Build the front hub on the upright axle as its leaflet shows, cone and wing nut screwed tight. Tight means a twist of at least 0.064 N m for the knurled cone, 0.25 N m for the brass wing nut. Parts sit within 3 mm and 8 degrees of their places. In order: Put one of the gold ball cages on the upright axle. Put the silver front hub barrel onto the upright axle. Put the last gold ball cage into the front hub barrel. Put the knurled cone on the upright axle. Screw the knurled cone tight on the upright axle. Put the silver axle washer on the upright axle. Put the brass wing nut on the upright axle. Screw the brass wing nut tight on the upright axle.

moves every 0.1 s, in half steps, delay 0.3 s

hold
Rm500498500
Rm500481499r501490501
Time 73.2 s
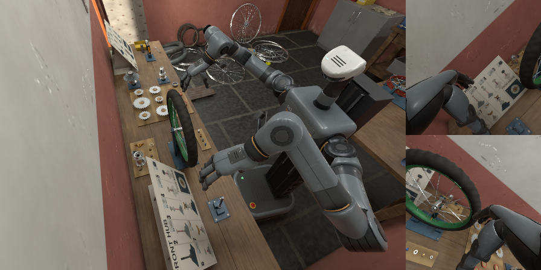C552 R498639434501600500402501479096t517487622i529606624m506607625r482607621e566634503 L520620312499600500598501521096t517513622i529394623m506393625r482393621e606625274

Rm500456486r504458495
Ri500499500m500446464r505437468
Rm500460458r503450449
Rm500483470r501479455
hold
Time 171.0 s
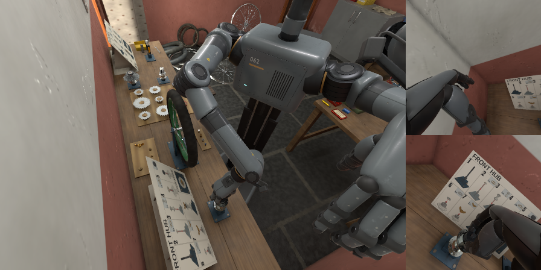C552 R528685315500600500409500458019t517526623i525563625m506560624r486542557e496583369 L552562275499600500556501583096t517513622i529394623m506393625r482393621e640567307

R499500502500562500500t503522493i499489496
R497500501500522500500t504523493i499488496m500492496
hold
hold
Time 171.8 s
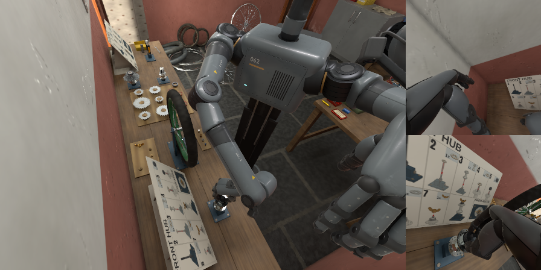C552 R529685315500600500407500537017t516526623i525562625m506558624r486543557e506595367 L552562275499600500556501583096t517513622i529394623m506393625r482393621e640567307

R496500500500564500500
R495500502m500493497r500500499
hold
hold
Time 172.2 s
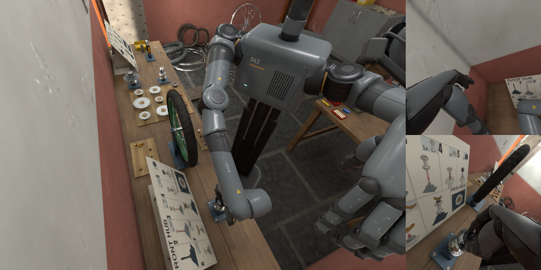C552 R529685315500600501455500589017t516526623i525562625m506558624r486543557e514604367 L552562275499600500556501583096t517513622i529394623m506393625r482393621e640567307

R495500502500500500500t503518495i499491497m500495498
Rt501506499i500497499m500498499
Rt500499500i500501500m500501500
Rt500499500
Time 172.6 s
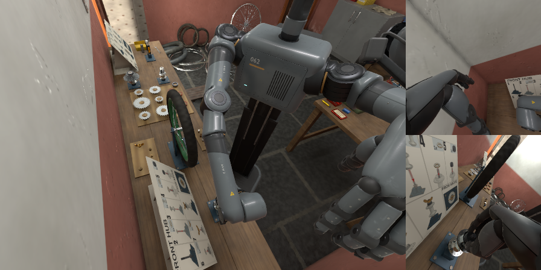C552 R529685315500600501464500593018t516526623i525561625m506559624r486543556e515604367 L552562275499600500556501583096t517513622i529394623m506393625r482393621e640567307

Rt500499500i500502500m500502500
Rt501499500i500503500m500503500
Rt501497500i501508500m500508500r500499502
Rt501496499i501508500m500510500r500499505
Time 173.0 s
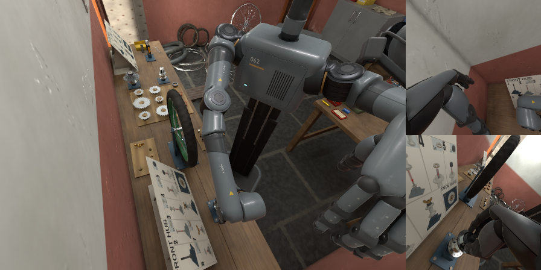C552 R529685315500600501465499593022t515523624i525562625m506560624r486543556e515605367 L552562275499600500556501583096t517513622i529394623m506393625r482393621e640567307

Rt501497500r500498508
Rt501501500
R500500500499494502500t500503500r500499505
R501500498499458502500t500503500
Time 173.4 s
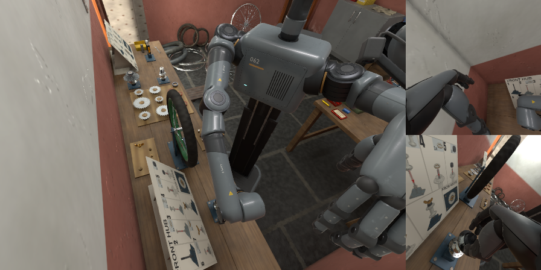C552 R528685315500600501464499593034t516519623i526570625m506569624r487541560e515605367 L552562275499600500556501583096t517513622i529394623m506393625r482393621e640567307

R499500497500420500500r500500502
R498498499500404500500
R500498500500402500500
R500498500500402500500
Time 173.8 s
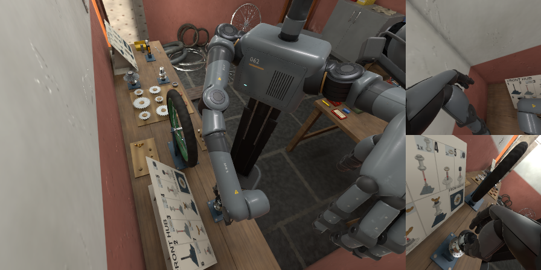C552 R529685315500600500444500583034t517521623i526572625m506571624r487540566e514603367 L552562275499600500556501583096t517513622i529394623m506393625r482393621e640567307

R500498500500402500500
R500498500500402500500
R501500498500402500500m500501500
R503500499500402500500t500504500i500498500m500499500r500500499
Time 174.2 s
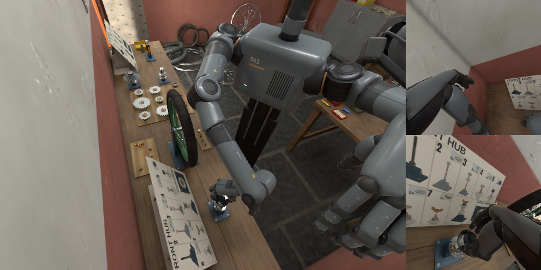C552 R528685315500600500403500522033t517522623i526572625m506571624r487540567e505594367 L552562275499600500556501583096t517513622i529394623m506393625r482393621e640567307

R502498501500402500500t500499500i500501500m500501500r500500501
R500498500500404500500t500503500i500498500m500499500r500500499
R500498500500402500500t500499500i500501500m500500501r500500501
R500500500500402500500i500499500
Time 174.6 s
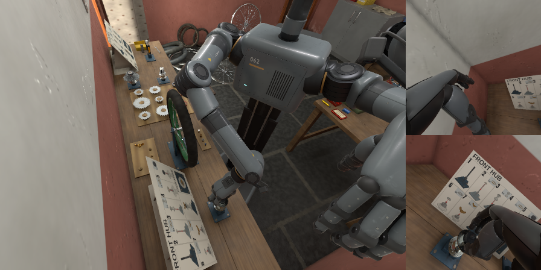C552 R529685314500600500414500449031t517523623i526571625m506571624r487540566e496582369 L552562275499600500556501583096t517513622i529394623m506393625r482393621e640567307

R500500500500408500500i500501500
R500498500500444500500
R501498498498482499500
hold
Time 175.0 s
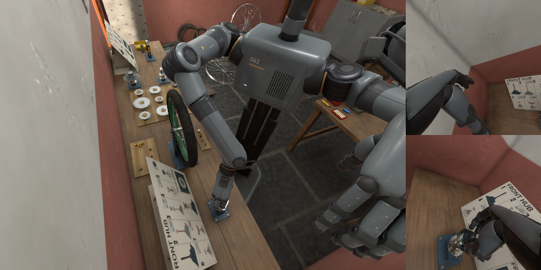C552 R529685315499600500472500404032t517523623i526571625m506571625r487540567e488572374 L552562275499600500556501583096t517513622i529394623m506393625r482393621e640567307

Rt500502500i500497500m500496500
Rt500505500i500495500m500494500
Rm500494499
Rt500504500i500495500m500494499
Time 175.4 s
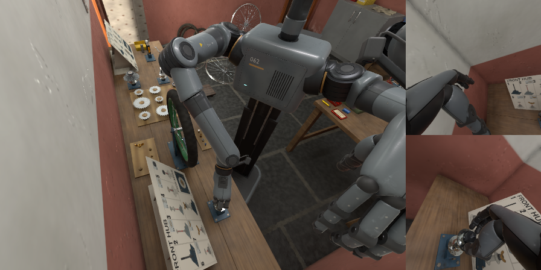C552 R529685315500600500488500401032t517523623i526571625m506571625r487540567e485570376 L552562275499600500556501583096t517513622i529394623m506393625r482393621e640567307

Rt500499500i500495500m500495500
Rt500498500i500495500m500496500
Rt500501500i500499500m500501500
Rt501507499i500499499m500500499r500500499
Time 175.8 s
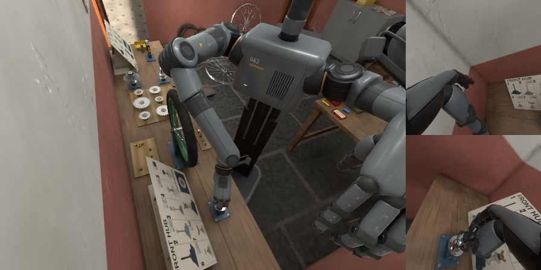C552 R529685315500600500488500401022t517526624i525566625m506563624r487540567e485570376 L552562275499600500556501583096t517513622i529394623m506393625r482393621e640567307

R499500502t501511498i500498499m500498499r500500497
Rt501512497i500496498m500496498
R498500499500506500500i500495499r500500497
R499500497500536500500i500494499m500495499r500500497
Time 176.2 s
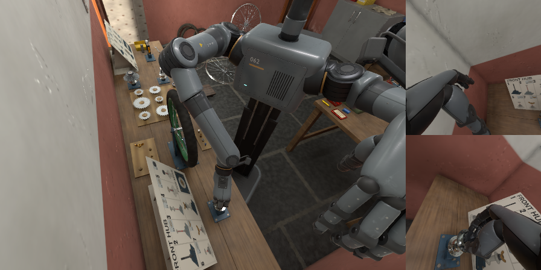C552 R529685314500600500488500401021t517526624i525564625m506562624r487540567e485570376 L552562275499600500556501583096t517513622i529394623m506393625r482393621e640567307

R498500499501570498500m500496499r500500497
R498500499500584500500r500500497
R498500499500586500500r500500497
R497500501500588500500
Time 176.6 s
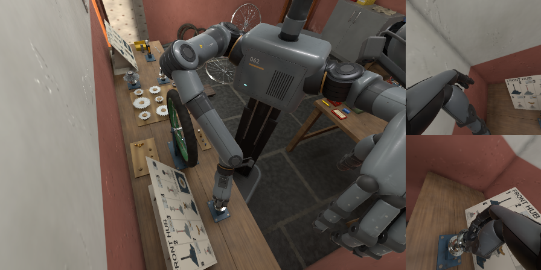C552 R529685315500600500469500405019t517527623i525564625m506561624r487540562e486571376 L552562275499600500556501583096t517513622i529394623m506393625r482393621e640567307

R497500501502582501500r500501497
R497500501502550501500
R497500501500518500500
Rr500501499
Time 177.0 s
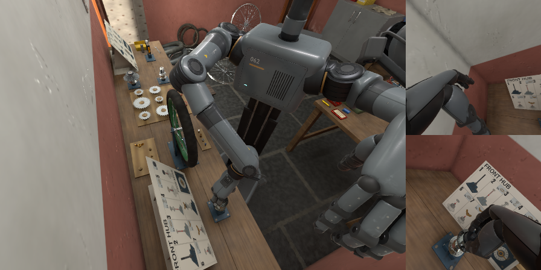C552 R529685315500600500418500443019t516527623i525563625m506561624r487540559e492580371 L552562275499600500556501583096t517513622i529394623m506393625r482393621e640567307

hold
R497500501500506500500t502514497i500495498m500496498r500501500
R497500501500546500500t502521494i499491497m500492497
R497500501500588500500t503524492i499490496m500491496
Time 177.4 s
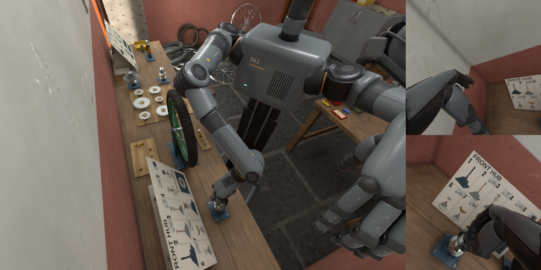C552 R529685315500600500410500456019t516527623i525563625m506561624r487542557e495583369 L552562275499600500556501583096t517513622i529394623m506393625r482393621e640567307

R497500501500606500500t503525492i499489497
R496500503500602500500
R496500503502564501500
hold
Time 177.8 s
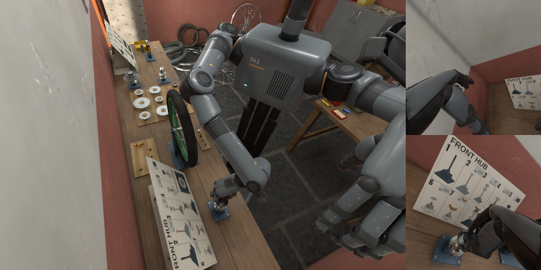C552 R529685315500600500400500499017t516527623i525563624m506560624r486542557e499588368 L552562275499600500556501583096t517513622i529394623m506393625r482393621e640567307

R496500503500504500500
hold
R496500503500506500500
R496500503500544500500
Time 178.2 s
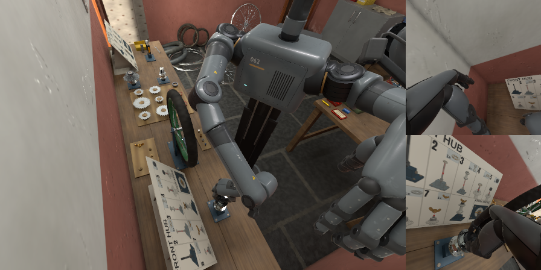C552 R529685315500600501407500537017t516527623i525562624m506560624r486542557e506595367 L552562275499600500556501583096t517513622i529394623m506393625r482393621e640567307

R496500503498586499500
R496502503498606499500
R496502503500602500500
R498500504500566500500t507525492r500501499
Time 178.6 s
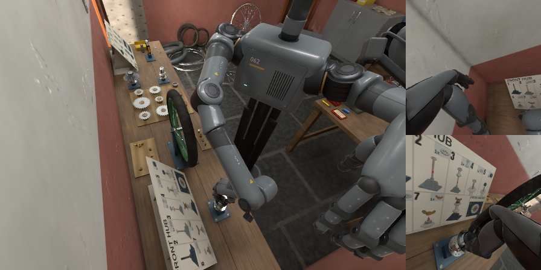C552 R529685315500600500418500557017t515527623i525562624m506560624r486542557e508597367 L552562275499600500556501583096t517513622i529394623m506393625r482393621e640567307

hold
R496500503500504500500
hold
Rt510525492i499492497m500490496
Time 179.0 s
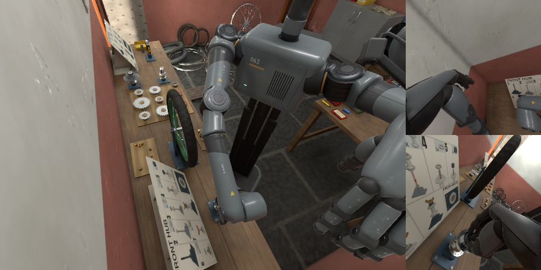C552 R529685315500600500464500593017t513527623i525561624m506561624r486543556e515604367 L552562275499600500556501583096t517513622i529394623m506393625r482393621e640567307

Rt507519495i499494498m500493497
Rt502507499i500498499m500497499
Rt499500500i500501500m500501500
Rt499499500m500501500
R499502502t500499499i500502500m500502500
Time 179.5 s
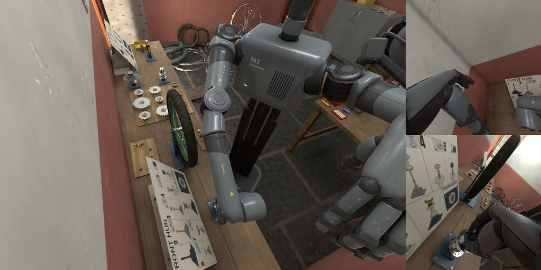C552 R529685315500600500464500593018t514527623i525561624m506561624r486543556e515604367 L552562275499600500556501583096t517513622i529394623m506393625r482393621e640567307

Rt500499499i500503500m500503500
Rt501497499i501507500m500507500r500499502
Rt503496500i501508500m500508500r500498505
Rt504497501m500507501r500497506
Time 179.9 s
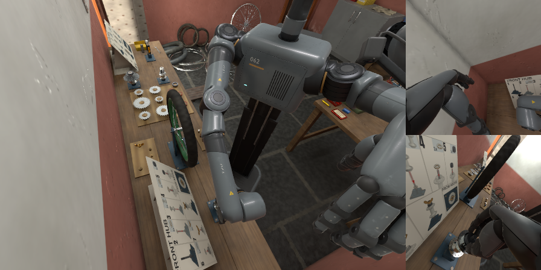C552 R529685315500600500464500593022t512523624i525562624m506562624r486543556e515605367 L552562275499600500556501583096t517513622i529394623m506393625r482393621e640567307

Rt503500501r500498507
R500498500500492500500t502502500m500501500r500499505
R500498500500458500500r500500504
R498500499500420500500
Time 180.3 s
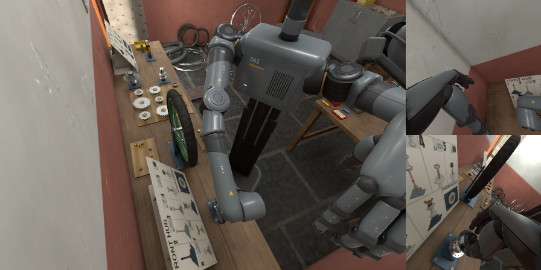C552 R528685315500600500464500593034t515520623i526570624m506571624r487541561e515605367 L552562275499600500556501583096t517513622i529394623m506393625r482393621e640567307

R498500499500404500500
R500498500500402500500
R500498500500402500500
R500498500500400500500
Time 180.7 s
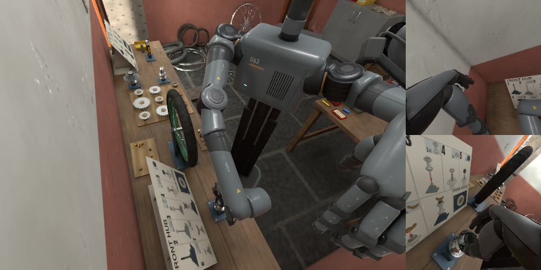C552 R528685315500600500437500578033t517522623i526571624m506571624r487540566e512602367 L552562275499600500556501583096t517513622i529394623m506393625r482393621e640567307

R501498498500402500500
R501500498499402502500i500502500
R500500500499404502500t500504500i500499500m500499500r500500499
R502498501500404500500t500501500i500500501r500500501
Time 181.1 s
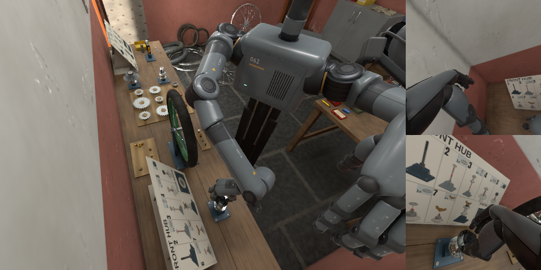C552 R528685315500600500401500513033t517522623i526571624m506571624r487540567e502591367 L552562275499600500556501583096t517513622i529394623m506393625r482393621e640567307

R503498499500402500500t500503500i500499500m500499500r500500499
R500498500500402500500t500499500m500501500r500500501
R500500500500402500500m500501500
R500500500500410500500
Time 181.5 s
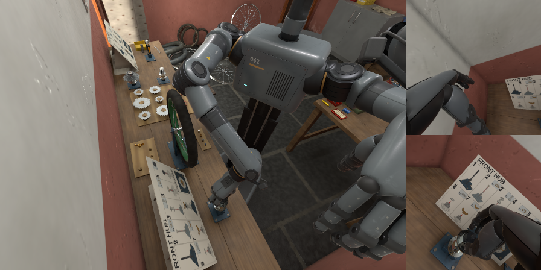C552 R528685314500600500419500441031t517523623i526571624m506571624r487540566e494580370 L552562275499600500556501583096t517513622i529394623m506393625r482393621e640567307

R501498498500444500500
hold
Rr500500499
Rt500502500i500499500m500498500
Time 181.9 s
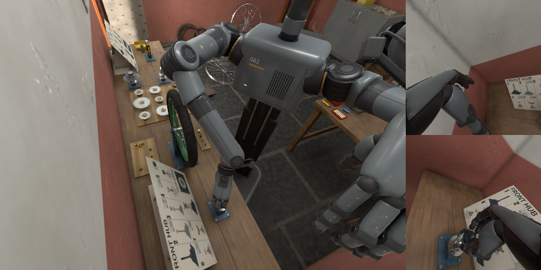C552 R529685315499600500480500402032t517523623i526571624m506571624r487540567e486571376 L552562275499600500556501583096t517513622i529394623m506393625r482393621e640567307

R498500499t500504500i500497500m500496500
Rt500504500m500496500
Rt500504500i500497500m500496500
Rt500499500i500497500m500496500
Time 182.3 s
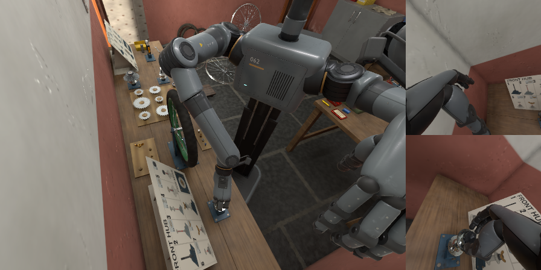C552 R529685314500600500488500401032t517523623i526571624m506571624r487540567e485570376 L552562275499600500556501583096t517513622i529394623m506393625r482393621e640567307

Ri500497500m500496500
Ri500497500m500496500
Ri500497500m500496500
Ri500496500m500496500
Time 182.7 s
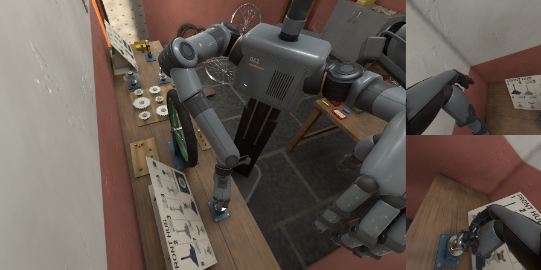C552 R529685315500600500487500401024t517526623i525567624m506566624r487540566e485570376 L552562275499600500556501583096t517513622i529394623m506393625r482393621e640567307

R501500503500498500500i500501500m500496500
R501500503t500501500i500501500m500500499
Rt500505499i500498499m500499499
Rt500509498i500495499m500497498r500500497
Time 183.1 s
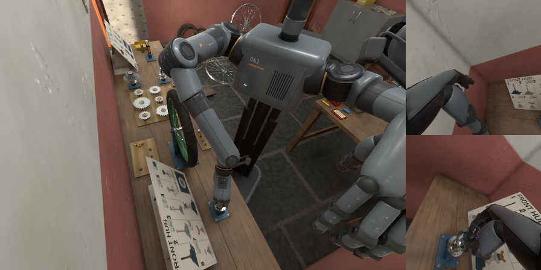C552 R529685314500600500487500401022t517524623i525564625m506561625r487540566e485570376 L552562275499600500556501583096t517513622i529394623m506393625r482393621e640567307

Rt500505499i500497499m500497499
R500500500500506500500t501505499i500497499r500500497
R500500500500538500500i500496499m500497499r500500497
R500498500500570500500t501506499r500500497
R500500500500584500500r500500497
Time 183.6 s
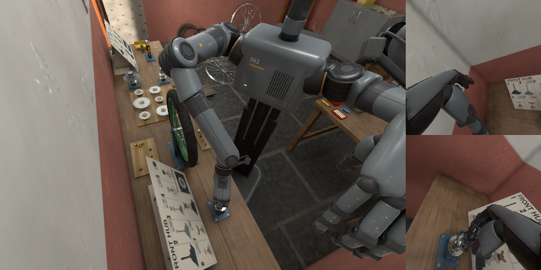C552 R529685314500600500488500401020t517527623i525564624m506561624r487540564e485570376 L552562275499600500556501583096t517513622i529394623m506393625r482393621e640567307

R500500500500588500500t503508498m500498499r500500497
R500500500500588500500t504509498i500496499m500497499
R501500498500582500500t504510498r500501498
R501500498500550500500i500496499
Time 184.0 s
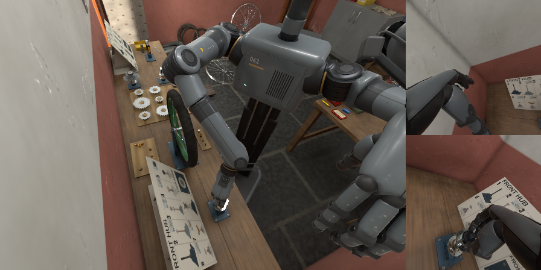C552 R528685315500600500447500415019t515526623i525564624m506560624r487540560e489575373 L552562275499600500556501583096t517513622i529394623m506393625r482393621e640567307

R501500498500518500500r500501499
Rt506509498r500501499
Ri500495499r500501499
R500498496500508500500t506511497i499493498m500498499
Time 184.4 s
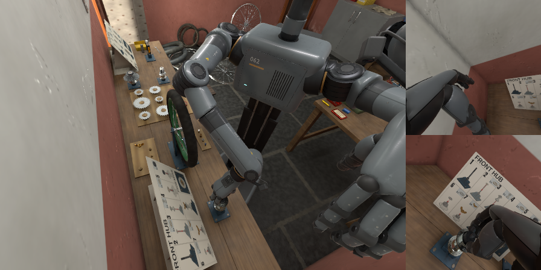C552 R528685315500600500411500455018t514527623i525564624m506559623r487541558e495583370 L552562275499600500556501583096t517513622i529394623m506393625r482393621e640567307

R500500496498546499500t507519495i499489497m500495498
R498500495498588499500t507521494i499488496m500494497
R498500495500606500500t507523493i499488496m500494498
R497500496500604500500t508523493r500501500
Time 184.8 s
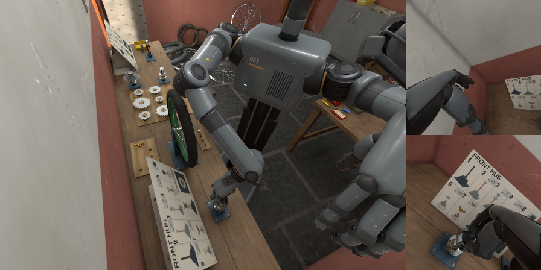C552 R528685316500600501409500458017t515528623i525564624m506558623r487542557e495583369 L552562275499600500556501583096t517513622i529394623m506393625r482393621e640567307

R498500495499566502500t510522493i499488496
R495500493t512521493
hold
Rt514520494i499486496m500498499
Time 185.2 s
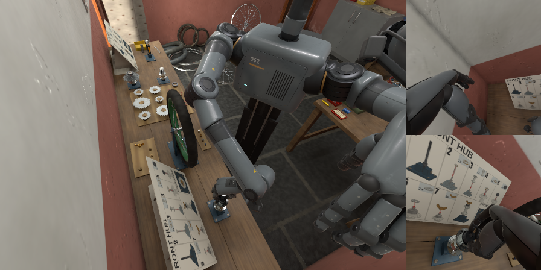C552 R529685316501600500404500527013t511530622i525563624m506555623r486543557e504594367 L553562275499600500556501583096t517513622i529394623m506393625r482393621e640567307

Rt510515496i499490497
Rt504505499i500496499m500499500
Rt500499500i500500499m500501500
Rt500499500i500501500m500502500
Rt501499500i500502500m500503500
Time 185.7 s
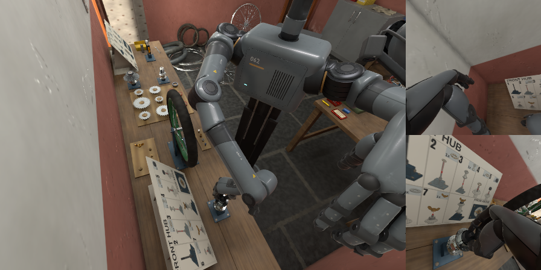C552 R529685316500600500407500536011t511531622i525564625m506553622r486543557e506595367 L553562275499600500556501583096t517513622i529394623m506393625r482393621e640567307

R495500493500502500500t501498500i500503500m500503500
Rt503495500i501506500m500509501r500499501
Rt506489500i501510500m500519501r500499505
Rt507489501i501507501m500521502r500499505
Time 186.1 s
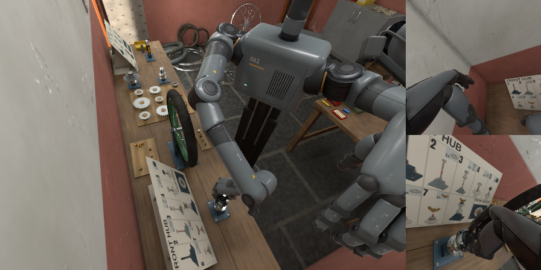C552 R529685316500600500407500536016t510528622i525565624m506555622r486543557e506595367 L552562275499600500556501583096t517513622i529394623m506393625r482393621e640567307

Rt505493501m500511501r500499505
R500498500498494499500t502500501i500501500m500502501r500499505
R500496500498466499500r500499504
R498496499500436500500t500503500r500499503
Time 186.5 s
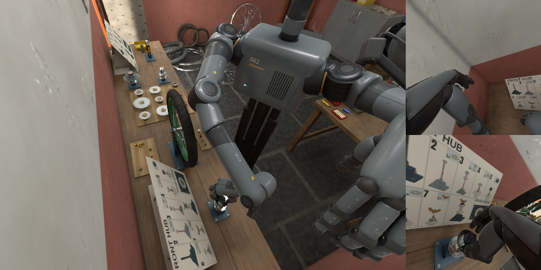C552 R528685315500600501407500537042t516517623i526575625m506576624r487542561e506595367 L552562275499600500556501583096t517513622i529394623m506393625r482393621e640567307

R500498500500422500500
R500498500500420500500
R500496500499422502500
R502492501499428502500
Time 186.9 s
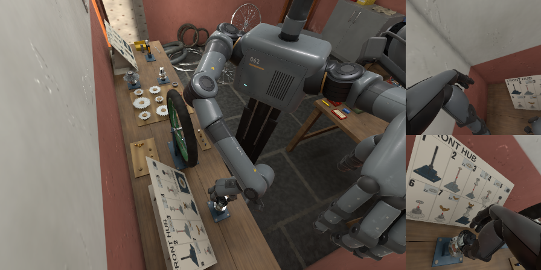C552 R528684315500600500400500504041t517518623i526575625m506575624r487540566e502591367 L552562275499600500556501583096t517513622i529394623m506393625r482393621e640567307

R502476501500456500500
R500460500501484498500
R500452500
R500456500
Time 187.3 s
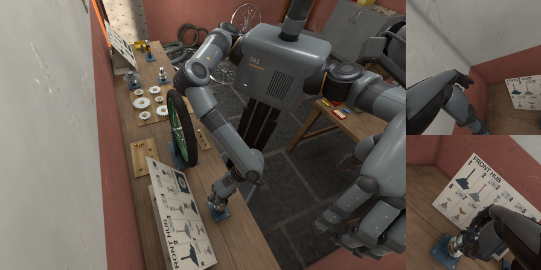C552 R528683315500600500413500451040t517518623i526575625m506575624r487540566e495582369 L552562275499600500556501583096t517513622i529394623m506393625r482393621e640567307

R500470500
hold
hold
hold
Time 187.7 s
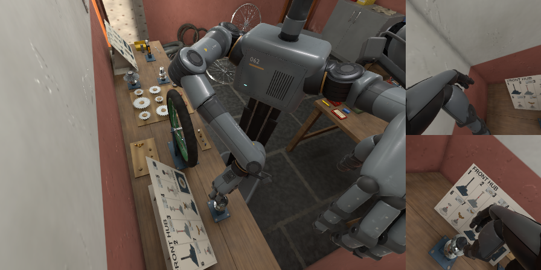C552 R528674315501600500414500448040t517518623i526575625m506575624r487540566e492574371 L552562275499600500556501583096t517513622i529394623m506393625r482393621e640567307

Rt500499500i500501500m500499500
Rt500493502i501509502m500491497
Rt500482501i502520501m500476480
Rt500475499i502522500m500471460
Rt500477497i502520497m500481461
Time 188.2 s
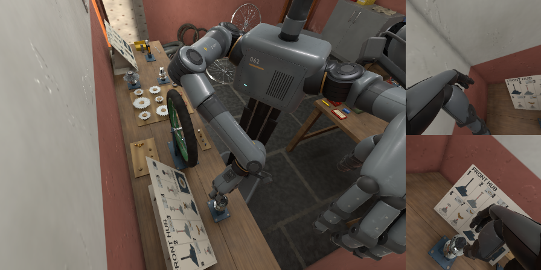C552 R528673315501600500414501449041t517518623i526576625m506574624r487540566e492574372 L552562275499600500556501583096t517513622i529394623m506393625r482393621e640567307

Rm500494477
Rm500498492
Rm500500495
Rm500500496
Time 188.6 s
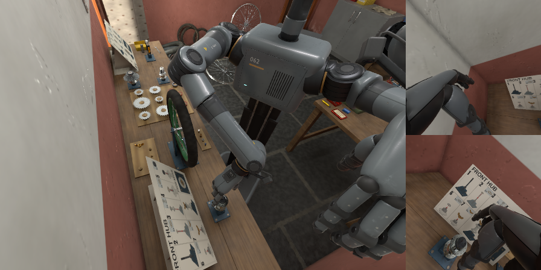C552 R528673315501600500414500449066t517491623i529602625m506544583r487540566e492574372 L552562275499600500556501583096t517513622i529394623m506393625r482393621e640567307

hold
Rm500500499
hold
hold
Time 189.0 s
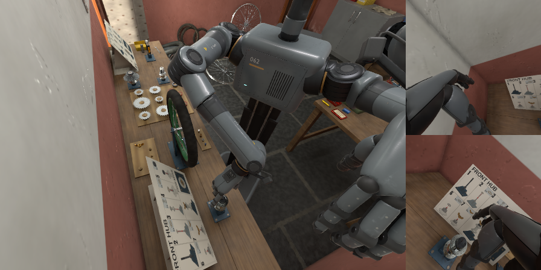C552 R528673315501600500414500449071t517488622i529605623m506544575r487540566e492574372 L552562275499600500556501583096t517513622i529394623m506393625r482393621e640567307

R500474500497504501500t500505502i499489502
R496446503496506500500t500510502i499484501
R474430511494506499500t500511501i499486498
R447426519493504496500t500511500i499489491
R428432525494502494500i499488485
R416438530494502494500i499489488
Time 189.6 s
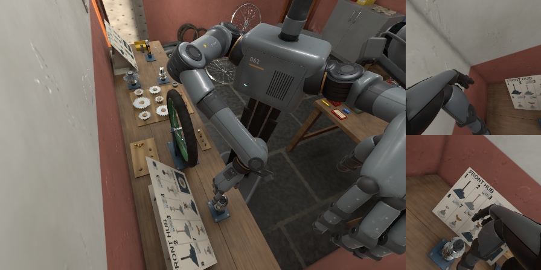C552 R528668315501600498413500451061t517491623i528595625m506544575r487540566e491570373 L552562275499600500556501583096t517513622i529394623m506393625r482393621e640567307

R411442530496500495500t500502496i499490493
R411444530497500494500t500507490i499490498
R410448533497500494500t500512485i499495500
R408456537496498495500t500510487i500496500
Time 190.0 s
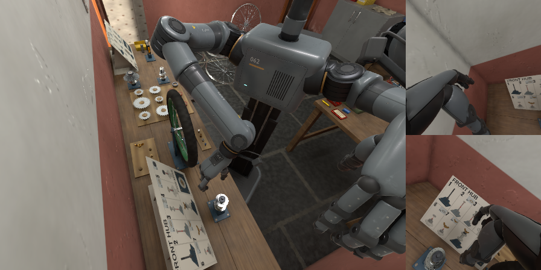C552 R514652319504600493412500453041t517503624i527577611m506544575r487540566e478558386 L552562275499600500556501583096t517513622i529394623m506393625r482393621e640567307

R406466540497498496500t500510493
R404474544497498496500t500510498
R404488548497498496500t500501499i500497499m500500499
R406500552497498496500t500504499i499492497m500500497r500500498
